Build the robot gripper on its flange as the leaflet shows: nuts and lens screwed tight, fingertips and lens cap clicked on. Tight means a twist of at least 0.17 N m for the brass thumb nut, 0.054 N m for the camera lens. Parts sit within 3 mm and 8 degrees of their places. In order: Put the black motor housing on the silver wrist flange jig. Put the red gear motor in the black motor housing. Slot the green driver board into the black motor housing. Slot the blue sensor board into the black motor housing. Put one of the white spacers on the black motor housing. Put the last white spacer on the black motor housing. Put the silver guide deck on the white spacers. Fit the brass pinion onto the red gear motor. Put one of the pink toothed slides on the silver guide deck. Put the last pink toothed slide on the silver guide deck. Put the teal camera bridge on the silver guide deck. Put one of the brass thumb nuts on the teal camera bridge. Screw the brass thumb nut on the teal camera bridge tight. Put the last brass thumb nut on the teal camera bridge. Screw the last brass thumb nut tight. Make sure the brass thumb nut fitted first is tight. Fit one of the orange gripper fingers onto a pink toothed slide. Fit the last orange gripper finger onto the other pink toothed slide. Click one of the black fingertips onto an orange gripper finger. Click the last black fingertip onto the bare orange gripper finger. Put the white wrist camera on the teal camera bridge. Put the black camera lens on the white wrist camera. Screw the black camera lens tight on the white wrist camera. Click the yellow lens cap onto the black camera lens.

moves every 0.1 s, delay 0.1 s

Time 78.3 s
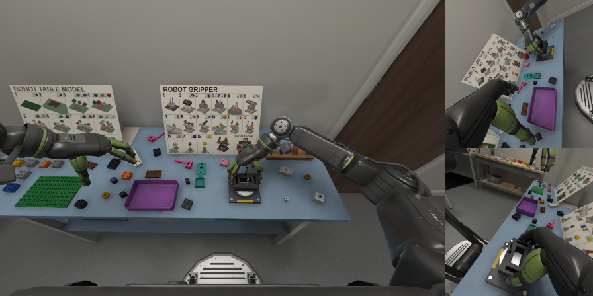C550 R520629317498591458400499502078t514501625i521594626m504594626r487594622l473592608e599587287 L425591308500600500422500437096t515512623i521394624m504394625r487393622l472396602e365551230 E500549

hold
hold
Rt500517500i500491501m500495500r500497500
Rt499500500i500500501m500501500r500501500
Rt500498500i500502500m500502500r500502500l500502499
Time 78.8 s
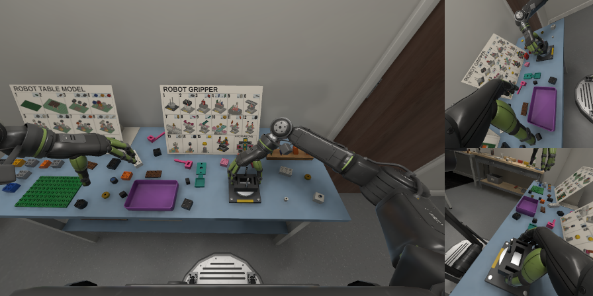C550 R520629317498591458400498502080t515500624i521595626m504595626r487595621l473592608e599587287 L425591308500600500422500437096t515512623i521394624m504394625r487393622l472396602e365551231 E500549

Rt500496500i500504500m500504500r500504500l500504499
Rt500496500i500504500m500504500r500505500l500504499
Rl500503499
Rt500498500l500506497
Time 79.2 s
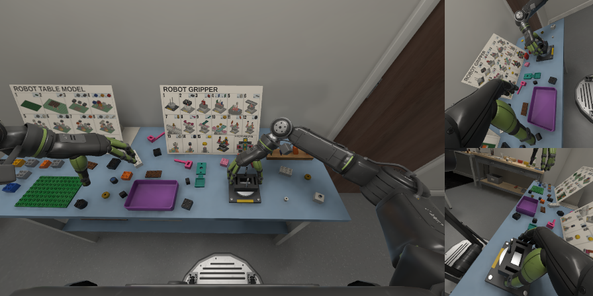C550 R521629317498591458400499502089t515495624i521600626m503599626r487600622l472597606e599587287 L425591308500600500422500437096t515512623i521394624m504394625r487393622l472396602e365551231 E500549

Rl500505498
Rl500503499
hold
hold
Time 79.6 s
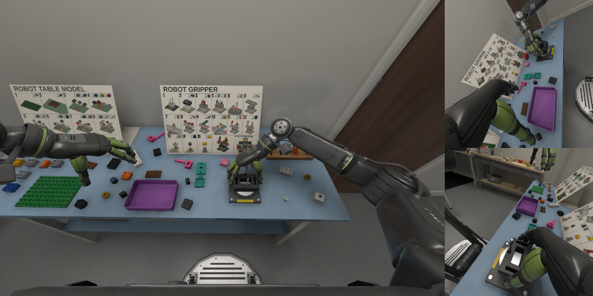C550 R521629317498591458400499502090t515494624i521600626m503599626r487600622l472600605e599587287 L425591308500600500422500437096t515512623i521394624m504394625r487393622l472396602e365551231 E500549

R501491499
R501483499
R501481500
R501484500
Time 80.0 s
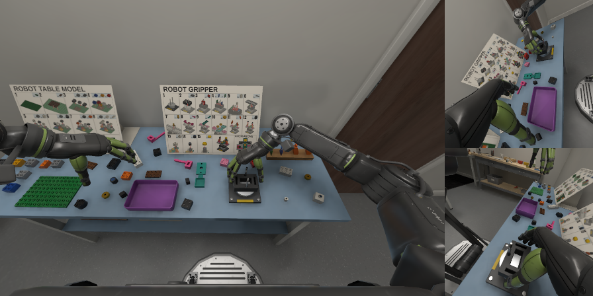C550 R521624317498591458400499502090t515494624i521600626m503599626r487600622l473599605e600585288 L425591308500600500422500437096t515512623i521394624m504394625r487393622l472396602e365551231 E500549

R500490499
hold
R501499499
hold
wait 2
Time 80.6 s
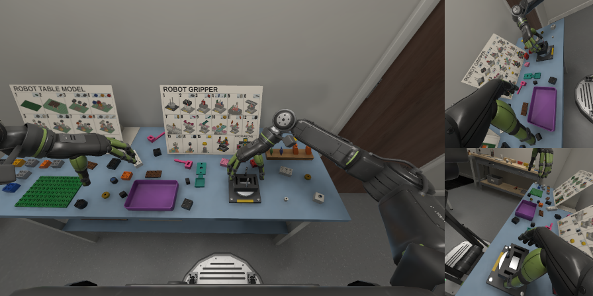C550 R521622317498591458400499502090t515494624i521600626m503599626r487600622l473599605e600584288 L425591308500600500422500437096t515512623i521394624m504394625r487393622l472396602e365551231 E500549

R501493510504500500500t500512500i500490500m501489500r501488500l500490504
R501488522508499500500l500489504e494489510
R501486534512499500500t500511500i500492499m500489500r500488500l500488503e491486513
R501489543516499500500t500510500i500492499m500489500r500490500l499496500e488489513
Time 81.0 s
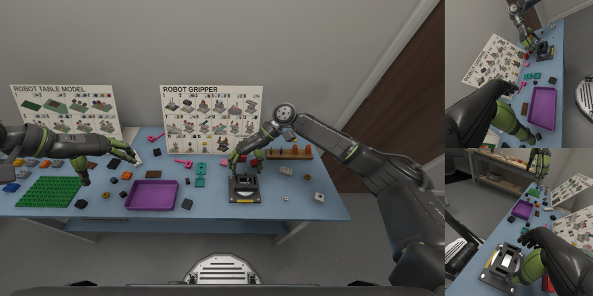C550 R521618327498595468400499501068t515506625i521590626m504589626r488588622l473585610e598580291 L425591308500600500422500437096t515512623i521394624m504394625r487393622l472396602e365551231 E500549

R501496547518498500500t500504500i500491500m500495500r500495500l499501499e486491513
R501506546518498499500t500503500i500496500m500495500r500495500l499503498
R502519540516499499500t500503500i500496500m500497500l499504498
R502529531513499500500t500504500l499500498
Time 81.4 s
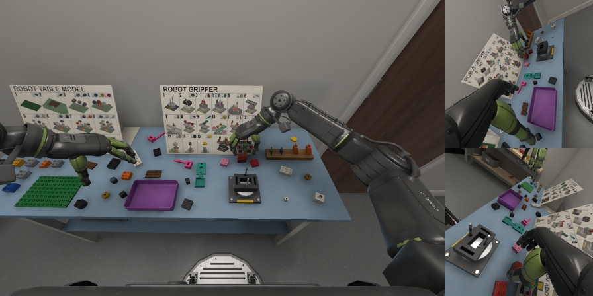C550 R521621348500600493400500499056t515511625i521583626m504582626r488582622l473582611e591578296 L425591308500600500422500437096t515512623i521394624m504394625r487393622l472396602e365551230 E500549

R502531517508500500500t501519498i500490499m500494499
R501526506t500507499i500496499m500497499
R500514500t500497500i500501500m500501500
Rl500501500
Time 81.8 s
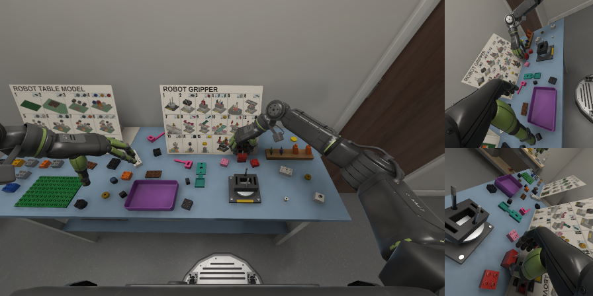C550 R521632353500600499400500499042t515520624i521577625m504578625r488581622l472582609e588583296 L425591307500600500422500437096t515512623i521394624m504394625r487393622l472396602e365551230 E500549

hold
R502499499
hold
hold
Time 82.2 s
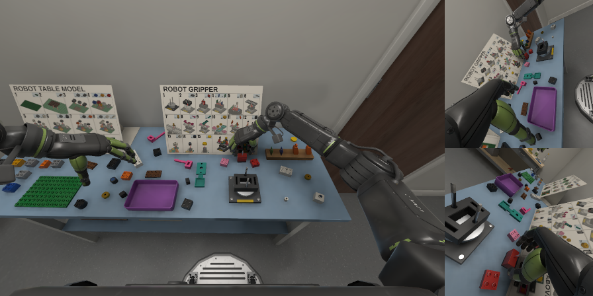C550 R521632353500600500400500499051t515514624i521580625m504580625r488581622l472583609e589583296 L425591307500600500422500437096t515512623i521394624m504394625r487393622l472396602e365551230 E500549

hold
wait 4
R500506498500499501500
R500512497
R501510497501499500500
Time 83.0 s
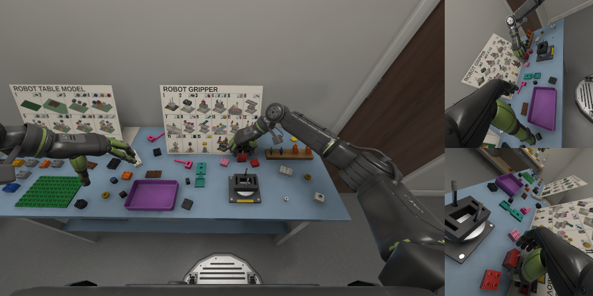C550 R521634353499600500400499498051t515514624i521580625m504580625r488581622l472583609e588584295 L425591307500600500422500437096t515512623i521394624m504394625r487393622l472396602e365551230 E500549

hold
hold
hold
Rt500513500i500488500m500488500r500488500l500488500
hold
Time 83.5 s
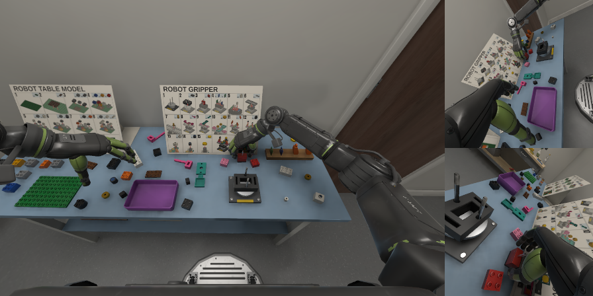C550 R521636352500600500400500497047t515516625i521578625m504578626r488579622l472580609e588585295 L425591307500600500422500437096t515512623i521394624m504394625r487393622l472396602e365551230 E500549

Rt500512500i500488500m500488500r500488500l500489500
Rt501508498i500497499m500499499r500496500l500497500
Rt502521494i500491497m500497497
Rt503533488i500486495m500494496
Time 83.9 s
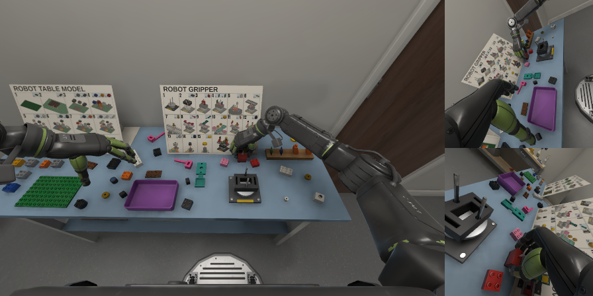C550 R521636352500600500400500497036t515522624i521573626m504573626r488568622l472570609e588585295 L425591307500600500422500437096t515512623i521394624m504394625r487393622l472396602e365551230 E500549

Ri500483495m500491497
Rt502530490i499480495m500488497r500499500l500498500
Rt502528491i499479495
hold
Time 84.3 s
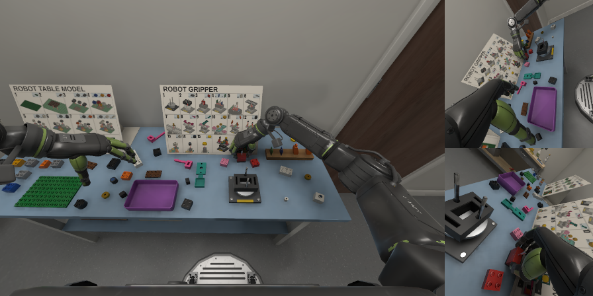C550 R521636352500600500400500497034t515525624i521574625m504574625r488567622l472569609e588585295 L425591307500600500422500437096t515512623i521394624m504394625r487393622l472396602e365551230 E500549

Rt502529490
R500491499
R500479499
R501465500
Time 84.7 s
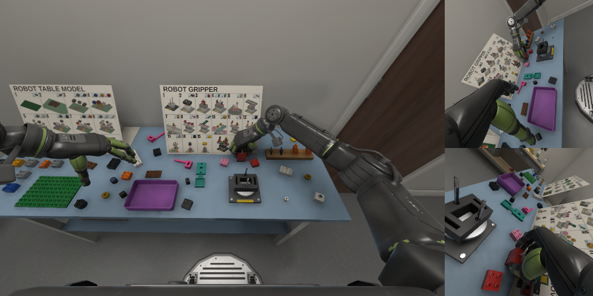C550 R521632352500600501400500497034t515524624i521573625m503573625r488567622l472568609e589583295 L425591307500600500422500437096t515512623i521394624m504394625r487393622l472396602e365551230 E500549

R501455499e505479506
R500448498e504476507
R501446498e503475507
R501447493e504477505
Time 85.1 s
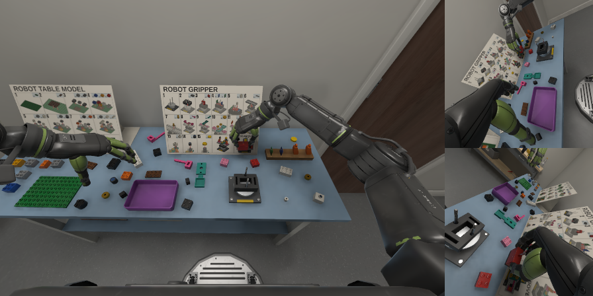C550 R521611352500600501400500497034t515524624i521573625m503573625r488567622l472568609e591574298 L425591307500600500422500437096t515512623i521394624m504394625r487393622l472396602e365551230 E500549

R501450483e509478501
R500459471500501500500e515485495
R501473459499502500500e522493488
R501485450499502500500
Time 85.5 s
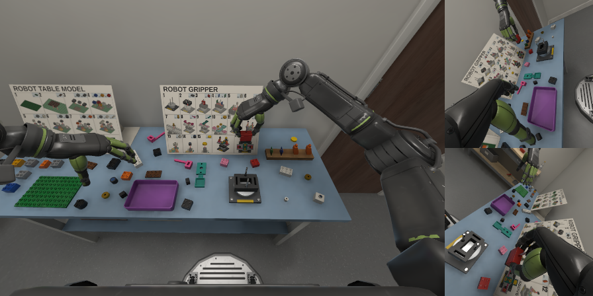C550 R521594340500600501400500499034t515524624i521573625m503573625r488567622l472568609e598567295 L425591307500600500422500437096t515512623i521394624m504394625r487393622l472396602e365551230 E500549

R500494447500502501500
R500507450500502501500
R500522458499502500500
R500535473
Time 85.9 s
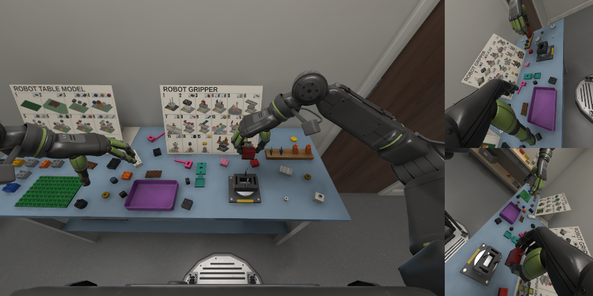C550 R520597320500600501400500502034t515524624i521573625m503573625r488567622l472568609e607570287 L425591308500600500422500437096t515512623i521394624m504394625r487393622l472396602e365551231 E500549

R501543488
R501540497
R501530499
R501518499
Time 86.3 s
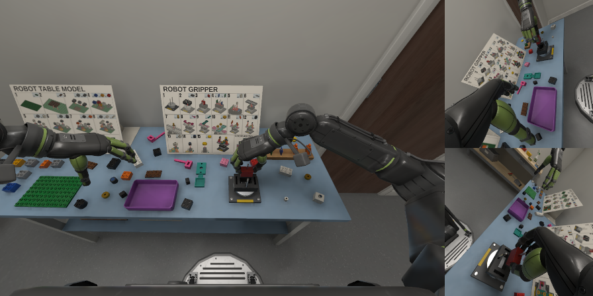C550 R520613317500600500400500502034t515524624i521573625m503573625r488567622l472568609e609578283 L425591308500600500422500437096t515512623i521394624m504394625r487393622l472396602e365551231 E500549

R501509499
R501503499
hold
hold
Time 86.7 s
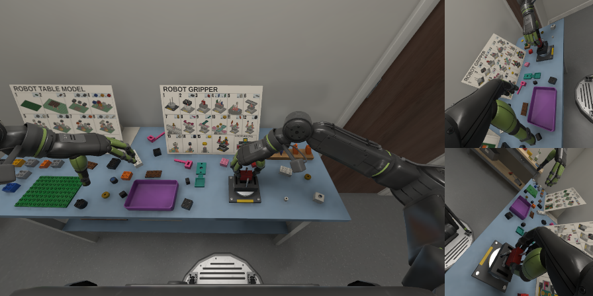C550 R520616317500600500400500502034t515524624i521573625m503573625r488567622l472568609e609579282 L425591308500600500422500437096t515512623i521394624m504394625r487393622l472396602e365551231 E500549

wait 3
R502501499500500501500
R503502498
R503502498500500501500
hold
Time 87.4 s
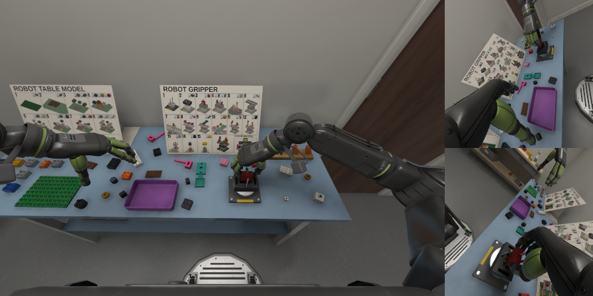C550 R521617316498600500400499502034t515524624i521573625m503573625r488567622l472568609e610579281 L425591308500600500422500437096t515512623i521394624m504394625r487393622l472396602e365551231 E500549

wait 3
R501499499
hold
hold
R501501499
R500503499
R500504499
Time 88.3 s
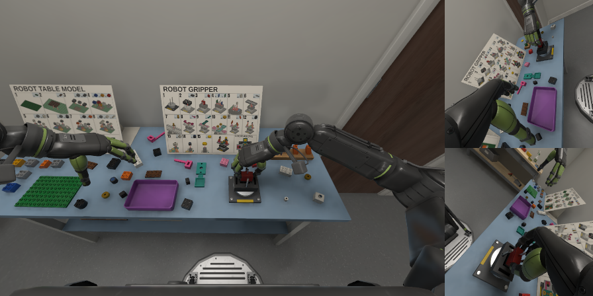C550 R521617316498600500400498502034t515524624i521573625m503573625r488567622l472568609e610580281 L425591308500600500422500437096t515512623i521394624m504394625r487393622l472396602e365551231 E500549

R501504499
R501506499
R501508499
R501510499
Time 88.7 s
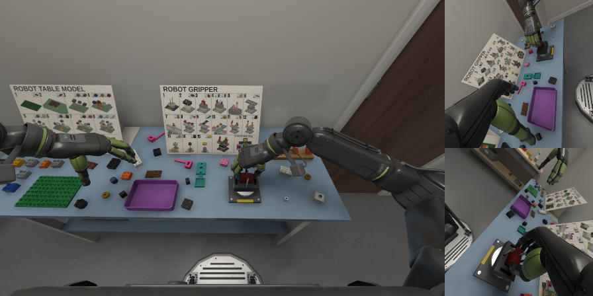C550 R521620316498600500400498502034t515524624i521573625m503574625r488567622l472568609e610581280 L425591308500600500422500437096t515512623i521394624m504394625r487393622l472396602e365551231 E500549

R501511499e501501498
R501508499
R501503499
hold
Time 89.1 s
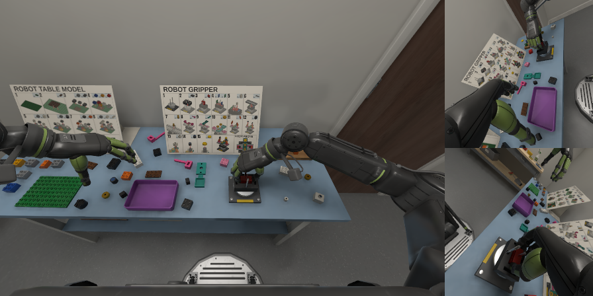C550 R521625316498600500400498502034t515524624i521573625m503574625r488567622l472568609e610582280 L425591308500600500422500437096t515512623i521394624m504394625r487393622l472396602e365551231 E500549

hold
hold
R501499499t500515496i500490498m501494498
Rt501500500i500499500m500499500
Rt500498500i500502500m500502500r500502500l500502500
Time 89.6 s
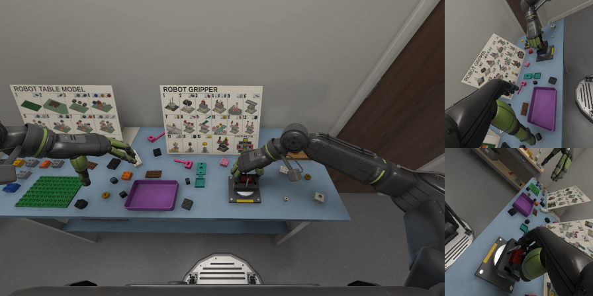C550 R521625316498600500400498502036t515523624i521574625m504574625r488567622l472568609e610582280 L425591308500600500422500437096t515512623i521394624m504394625r487393622l472396602e365551231 E500549

Rt500497500i500504500m499504500r500505500l500505500
Rt500493500i500506500m500507500r500511500l500512500
Rt500493500i500505500m500505500
Rt500495500i500501500m501500500
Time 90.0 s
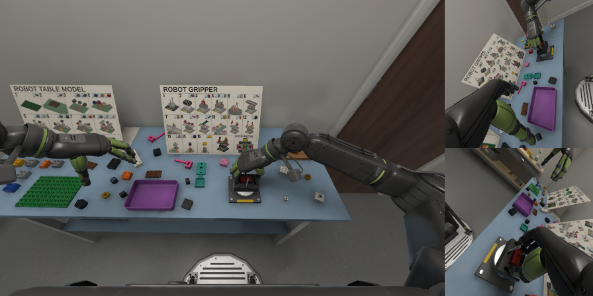C550 R521625316498600500400498502048t515517624i521579625m503580626r487576622l472579610e610582280 L425591308500600500422500437096t515512623i521394624m504394625r487393622l472396602e365551231 E500549

Rt500499500i500498500
hold
hold
R500488499
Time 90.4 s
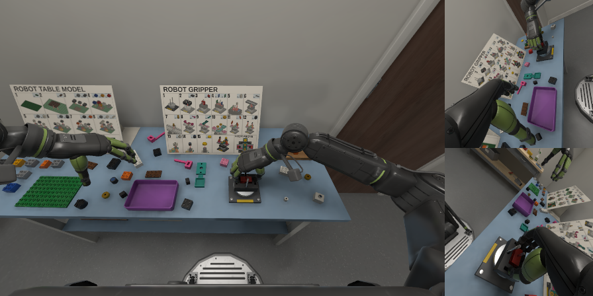C550 R521625316498600500400498502047t515516624i521578626m504578626r487578622l472580609e610582280 L425591308500600500422500437096t515512623i521394624m504394625r487393622l472396602e365551231 E500549

R500477499
R501474499
R501479498
R501488499
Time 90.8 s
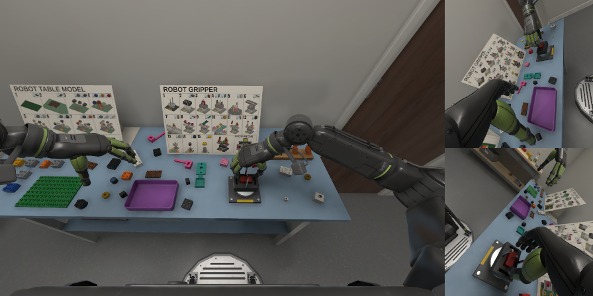C550 R521615316498600500400498502047t515516624i521578626m504578626r487578622l472580609e610578281 L425591308500600500422500437096t515512623i521394624m504394625r487393622l472396602e365551231 E500549

hold
R501499499
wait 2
Rt500497501i501504501m500501500r500499500
Rt500489502i501513502m500509501r500485494l501493499
Rt500479500i502521500m501519501r501467476l504475492
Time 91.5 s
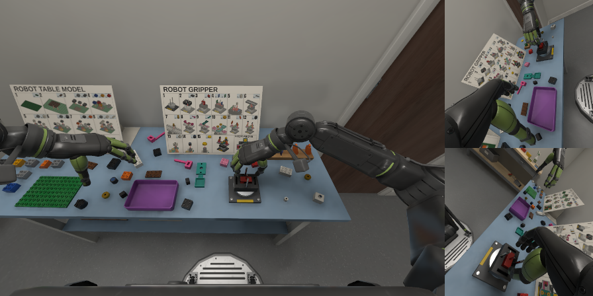C550 R521615316498600500400498502050t515514625i521580626m504578626r487578622l472580609e610578281 L425591308500600500422500437096t515512623i521394624m504394625r487393622l472396602e365551231 E500549

Rt500477498i502520499m502524500r502465457l507460472
Rt500483497i502515497m502520499r504478454l506467456
Ri501508498r502493472l505485463
Rl500498478
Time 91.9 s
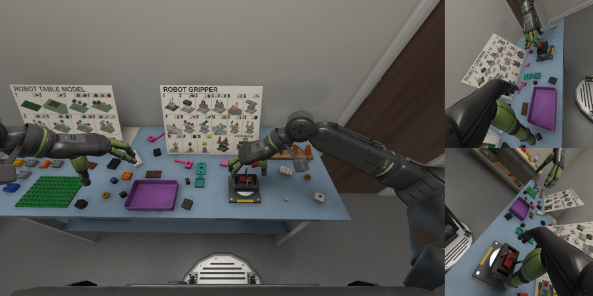C550 R521615316498600500400498502096t515490624i523603625m506604626r490540575l479538574e610578281 L425591308500600500422500437096t515512623i521394624m504394625r487393622l472396602e365551231 E500549

Rr500500498l500501493
Rr500501496l500501496
hold
Rr500500498
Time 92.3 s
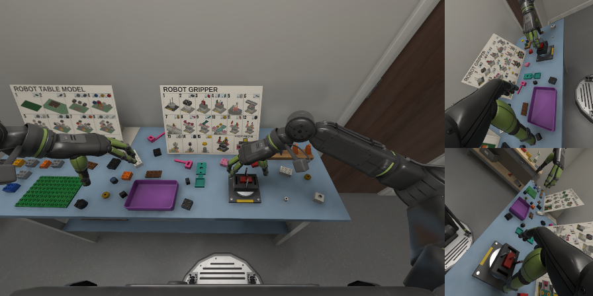C550 R521615316498600500400498502096t515488623i524606624m506606626r490540568l479539560e610578281 L425591308500600500422500437096t515512623i521394624m504394625r487393622l472396602e365551231 E500549

Rr500500499
hold
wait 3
R508495508t500514501i500488501m500490499
R515491518t500516501i500485501m500488499
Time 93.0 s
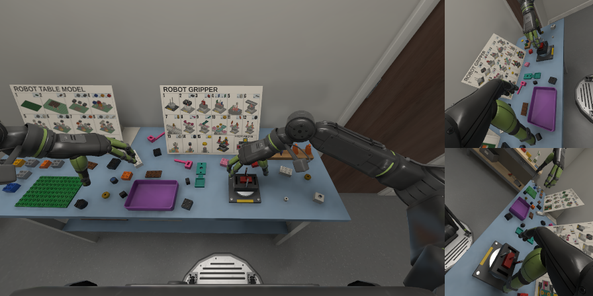C550 R522614318498600500400498502096t515491624i524603625m506604626r490540566l479539560e610578282 L425591308500600500422500437096t515512623i521394624m504394625r487393622l472396602e365551231 E500549

R523489528t500515501i500487501m500489500
R529489535t500512500i500489500m500487500
R532491539t500514500i500489500m500487500
R532494539t500514500i500490500m500488500
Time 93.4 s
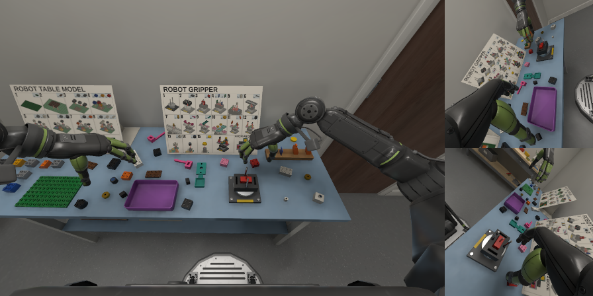C550 R533610333498600500400498502061t515510624i524585626m506587625r490540566l479539560e610575283 L425591308500600500422500437096t515512623i521394624m504394625r487393622l472396602e365551231 E500549

R532499539t500512500i500489500m500488500
R532504540t500509500i500488500m500488500
R531513538t500509500i500487500m500488500
R528523534500499499500t500509500i500487500m500488500
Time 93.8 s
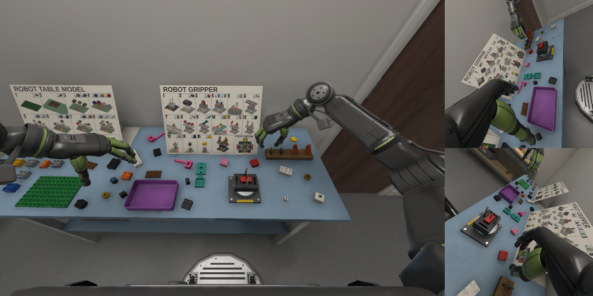C550 R547613350498600500400498502033t515523625i524570626m506572625r490540566l479539560e606574287 L425591308500600500422500437096t515512623i521394624m504394625r487393622l472396602e365551231 E500549

R523531528t500509500i500494500m500489500e483504512
R518535522t500503500i500494500m500495500e484505510
R511531512t500504500m500496500
R505524504t501509497i499493498m500496498r500500499l500500499
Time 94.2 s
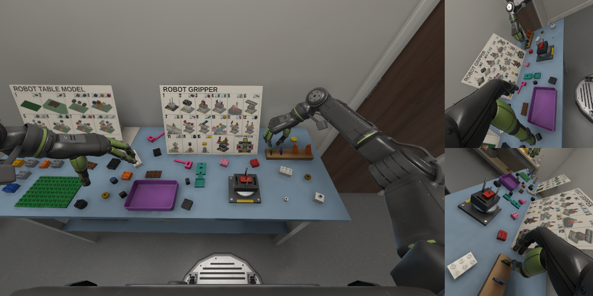C550 R555627360499600499400499501017t515530625i524562626m506563625r490540566l479539560e599577291 L425591307500600500422500437096t515512623i521394624m504394625r487393622l472396602e365551230 E500549

R502513500t500502500i500499500m500498500r499500500l501500500
Ri500501500
R500499499l500500501
hold
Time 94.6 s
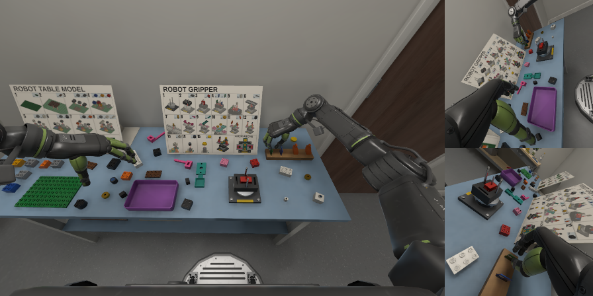C550 R555630360499600500400499501013t515532625i523561626m506561625r489540566l478539560e598578292 L425591307500600500422500437096t515512623i521394624m504394625r487393622l472396602e365551230 E500549

hold
Rr501500500
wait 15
R500504499
R500509500
R500511500
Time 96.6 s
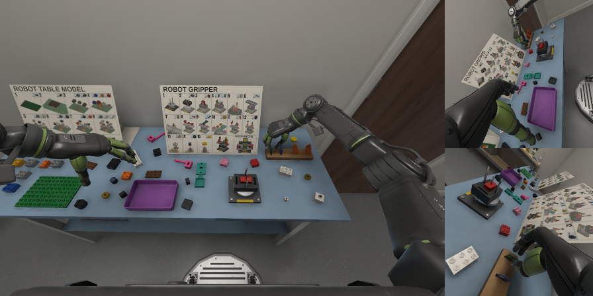C550 R555632360499600500400499501014t515532625i523561626m506561625r490540566l479539560e597579292 L425591307500600500422500437096t515512623i521394624m504394625r487393622l472396602e365551230 E500549

R500509500501500500500
R500505499
hold
hold
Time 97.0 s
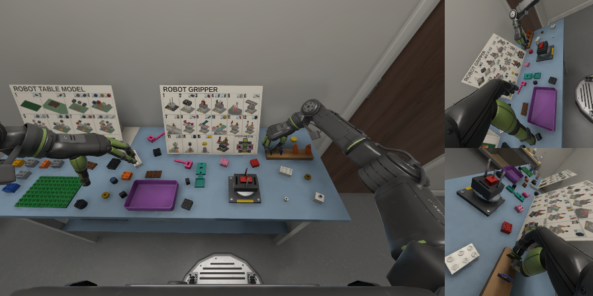C550 R555635361499600501400499501014t515532625i523561626m506561625r490540566l479539560e597580292 L425591307500600500422500437096t515512623i521394624m504394625r487393622l472396602e365551230 E500549

hold
Rt500506500i500494500m500495500
hold
Rt500506500i500494500m500495500
Rt500506500i500494500m500495500
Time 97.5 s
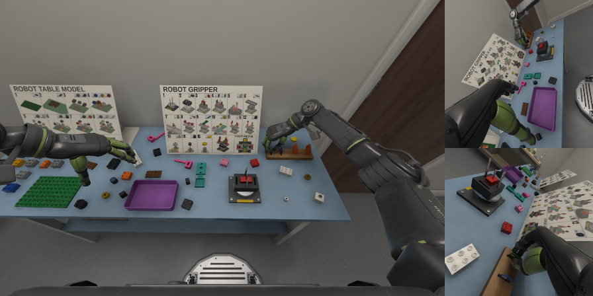C550 R555635361499600501400499501004t515537625i524556626m506557625r490540566l479539560e597580292 L425591307500600500422500437096t515512623i521394624m504394625r487393622l472396602e365551230 E500549

Rt500505500i500495500m500495500
Rt500503499i500497499m500499499
Rt501507497i499496498m500498498r500500499l500500499
Rt501512495i498495497m500496497r500500497l501500497
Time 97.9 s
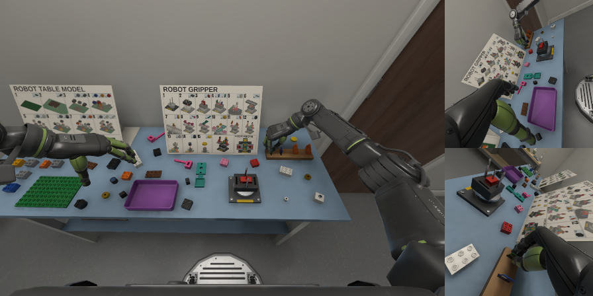C550 R555635361499600501400499501001t515538625i524554626m506554626r490540566l479539560e597580292 L425591307500600500422500437096t515512623i521394624m504394625r487393622l472396602e365551230 E500549

Rt501514495i498494497
Rt501513496m499495498r500500497
Ri499493498r500500497l501500497
hold
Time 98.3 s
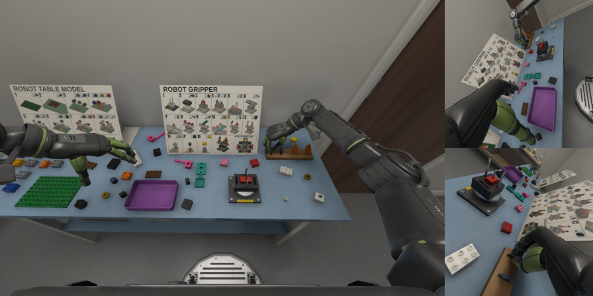C550 R555635361499600501400499501000t515540624i524554626m506555625r491540563l479539557e597580292 L425591307500600500422500437096t515512623i521394624m504394625r487393622l472396602e365551230 E500549

Rr500500497
Rr499500497l500500498
hold
R501493499i498493497r500501497l500500498
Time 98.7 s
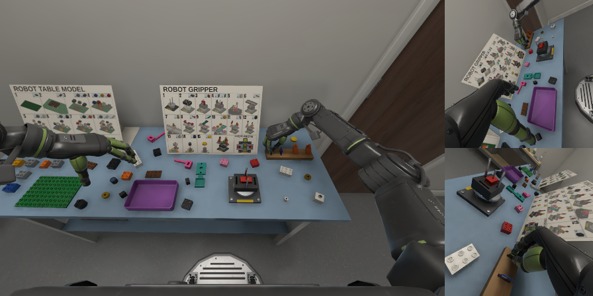C550 R555635361499600501400499501000t515540625i524554626m506554625r490540560l479539554e597580292 L425591307500600500422500437096t515512623i521394624m504394625r487393622l472396602e365551230 E500549

R501481499
R499469498
R495461494r499501499l500501499
R491456489
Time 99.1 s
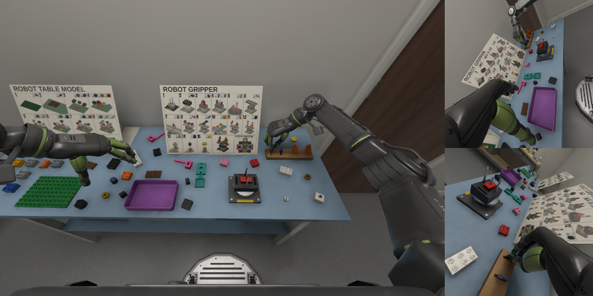C550 R554626360499600501400499501000t514540625i524553626m506555625r491541557l479539552e600576291 L425591307500600500422500437096t515512623i521394624m504394625r487393622l472396602e365551230 E500549

R487453486e511482498
R484452483r500501499l500501499
R482454480
R478460477
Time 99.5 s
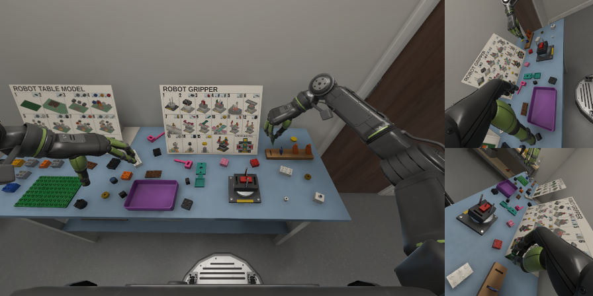C550 R548605354500600501400500501000t514540625i524553626m506555625r490542557l478541551e604569290 L425591307500600500422500437096t515512623i521394624m504394625r487393622l472396602e365551230 E500549

R473467472
R469478467500501500500
R466488464
R465497463e502500498
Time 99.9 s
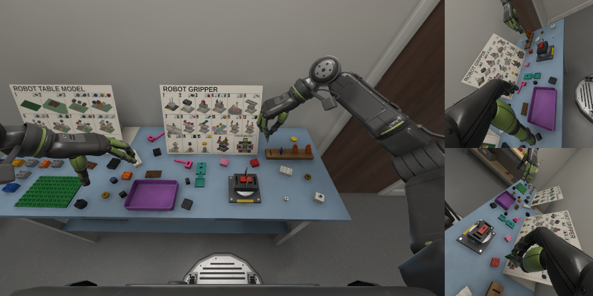C550 R538594343500600501400500502000t514540625i524553626m506555625r490542556l478541551e606567289 L425591308500600500422500437096t515512623i521394624m504394625r487393622l472396602e365551230 E500549

R465506463
R466515465
R469526468499501501500
R474532473
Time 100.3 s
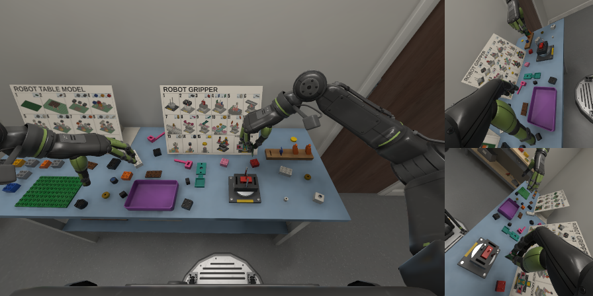C550 R520598326500600501400500502000t514540625i524553626m506555625r490542556l478541551e605571289 L425591308500600500422500437096t515512623i521394624m504394625r487393622l472396602e365551231 E500549

R480536477
R486533484
R494525492
R499516497
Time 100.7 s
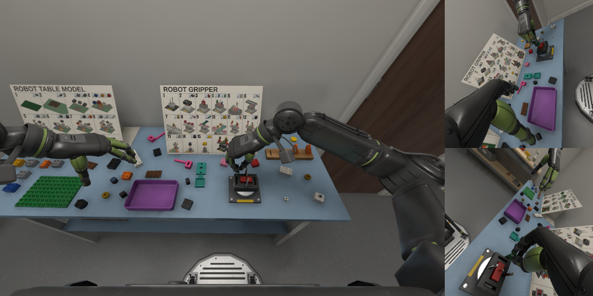C550 R512612318499600500400499503000t514540625i524553626m506555625r490542556l478541551e603578288 L425591308500600500422500437096t515512623i521394624m504394625r487393622l472396602e365551231 E500549

R501509499
R502503499501500500500
R502501499t503512495m500494497r500501499l500501500
hold
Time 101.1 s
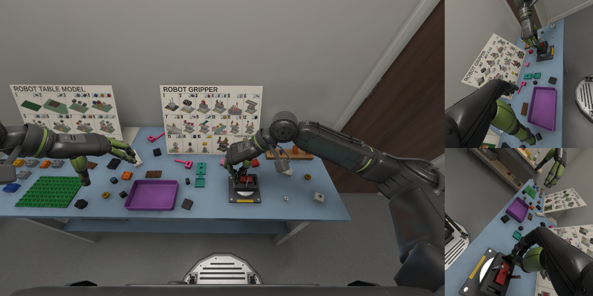C550 R512616318499600500400499503000t514540625i524553626m506555625r490542556l478541551e603580287 L425591308500600500422500437096t515512623i521394624m504394625r487393622l472396602e365551231 E500549

hold
hold
hold
R502500499500502502500
